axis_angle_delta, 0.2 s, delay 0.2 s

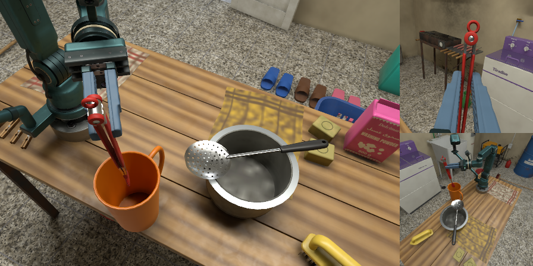R 317 -179 369, 64 -76 -10, -76 -64 0, 13. Camera 492 -322 639, -20 56 -80, 90 42 7

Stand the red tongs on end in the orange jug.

position: 0.0 0.1 -7.9; rotation: 0.87 0.48 0.08 0.2; gripper: 0.0
